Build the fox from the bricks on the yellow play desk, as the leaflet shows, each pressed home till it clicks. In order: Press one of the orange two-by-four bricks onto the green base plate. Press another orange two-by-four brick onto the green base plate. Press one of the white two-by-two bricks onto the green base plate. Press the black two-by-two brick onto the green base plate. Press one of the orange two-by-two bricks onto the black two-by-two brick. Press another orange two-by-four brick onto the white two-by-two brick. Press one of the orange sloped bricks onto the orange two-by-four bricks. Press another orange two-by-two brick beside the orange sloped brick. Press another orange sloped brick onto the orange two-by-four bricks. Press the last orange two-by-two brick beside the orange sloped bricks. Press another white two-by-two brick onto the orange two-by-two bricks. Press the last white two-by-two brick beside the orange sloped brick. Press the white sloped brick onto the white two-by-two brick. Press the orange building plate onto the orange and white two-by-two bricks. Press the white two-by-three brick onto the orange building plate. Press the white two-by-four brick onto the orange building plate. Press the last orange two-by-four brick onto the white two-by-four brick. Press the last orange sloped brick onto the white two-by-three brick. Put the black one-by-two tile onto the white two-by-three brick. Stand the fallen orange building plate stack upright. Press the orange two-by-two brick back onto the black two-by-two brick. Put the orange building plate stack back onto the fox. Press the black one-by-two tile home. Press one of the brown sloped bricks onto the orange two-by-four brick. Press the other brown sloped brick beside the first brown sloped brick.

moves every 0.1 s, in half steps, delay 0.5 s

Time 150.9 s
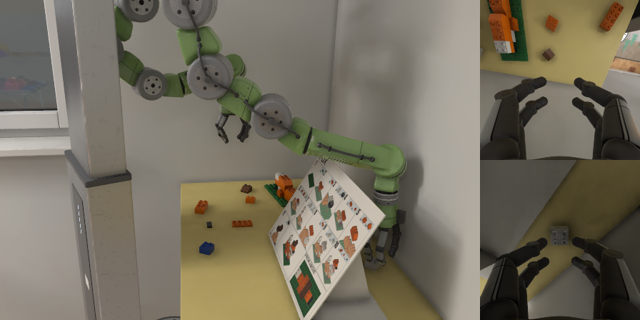C519 R592651503503600497566500575038t518473647i518527647m482527647r482473647e518564510 L495612639500600501404500473042t518529646i518471646m482472646r482529646e428560602

R500508500t500506500i500495500m500495500r500506500
Rt500501500i500501500m500495500r500505500
Rt500513495i500483494m500485494r500517494
Rt500524489i500466484m500470485r500530484
R500504500t500531483i500456474m500464477r500536476
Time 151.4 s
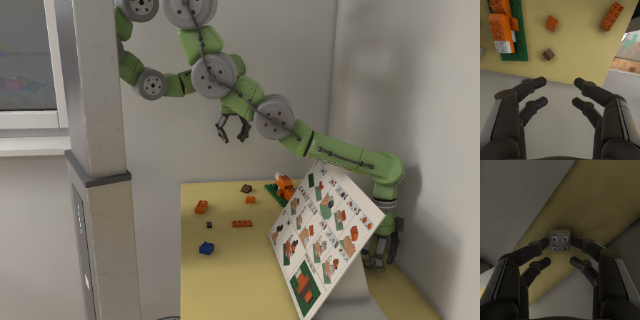C519 R592656503503600497566501575029t518477647i518523647m482522647r482478647e520564510 L495613639500600501404500473042t518529646i518471646m482472646r482529646e428560602

Rt500529485i500458476m500475484r500525484
Rt501530485i500457476
Rr500525485
hold
hold
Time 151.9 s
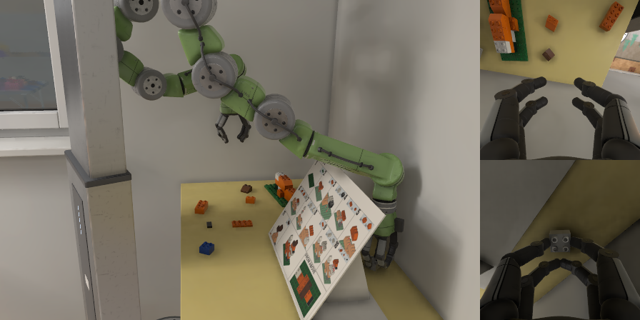C519 R592657503503600497566500575025t518480646i518521646m482505641r482495641e520564510 L495613639500600501404500473042t518529646i518471646m482472646r482529646e428560602

R500498500t499528486i500458477m500476485r500524485
R500492500
R500474500t500528487i500459478m500477486r500523486
R499454503t500529485i500456475m500475484r500525484
R497438516t500531485i500455474m500474483r500526483
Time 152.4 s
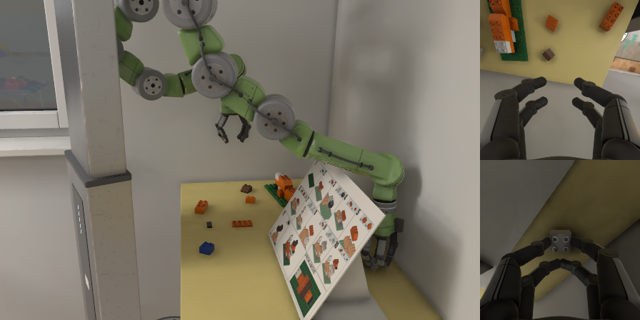C519 R592657503503600497566500575025t519481646i518521646m482505641r482495641e520564510 L495612639500600501404500473042t518529646i518471646m482472646r482529646e428560602

R493428532
R487426557
R484426579t500531484i500454473m500473482r500527482
R482428592
R479428597
